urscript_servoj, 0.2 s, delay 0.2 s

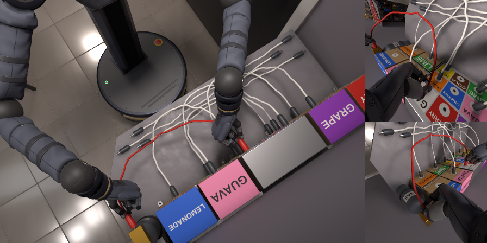R joints 34 50 -20 95 57 -75 -90, 602 -395 243, 64 -44 -63, 9 86 -50, 0, tips 17 37 124, 17 54 126, 6 44 68, -10 40 61, -21 40 55. L joints 52 5 -51 78 31 -74 -72, 647 -15 209, 74 26 -62, 12 86 50, 0, tips 17 -40 124, 17 -58 126, 7 -44 69, -10 -40 61, -21 -40 55. Torso joints 841. Camera 639 -228 1117, -15 13 -98, 64 77 0
servoj([0.5994, 0.8765, -0.3576, 1.6660, 0.9944, -1.3135, -1.5704]) # right
rq_move(255) # right
set_thumb([0.017, 0.037, 0.124]) # right
set_index([0.017, 0.054, 0.126]) # right
set_middle([0.006, 0.044, 0.068]) # right
set_ring([-0.010, 0.040, 0.061]) # right
set_little([-0.021, 0.040, 0.055]) # right
servoj([0.9143, 0.0935, -0.8861, 1.3685, 0.5457, -1.2958, -1.2624]) # left
rq_move(255) # left
set_thumb([0.017, -0.040, 0.124]) # left
set_index([0.017, -0.058, 0.126]) # left
set_middle([0.007, -0.044, 0.069]) # left
set_ring([-0.010, -0.040, 0.061]) # left
set_little([-0.021, -0.040, 0.055]) # left
set_torso([0.841])

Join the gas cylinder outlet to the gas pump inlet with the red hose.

servoj([0.6368, 0.8578, -0.3681, 1.6266, 0.9848, -1.3091, -1.5917]) # right
set_thumb([0.022, 0.081, 0.098]) # right
set_index([0.027, 0.008, 0.094]) # right
set_middle([0.006, 0.044, 0.065]) # right
set_ring([-0.010, 0.041, 0.057]) # right
set_little([-0.021, 0.041, 0.053]) # right
servoj([0.9366, 0.0878, -0.8755, 1.3266, 0.5540, -1.2739, -1.2891]) # left
set_thumb([0.022, -0.081, 0.098]) # left
set_index([0.026, -0.012, 0.095]) # left
set_middle([0.007, -0.044, 0.065]) # left
set_ring([-0.010, -0.041, 0.057]) # left
set_little([-0.021, -0.041, 0.052]) # left
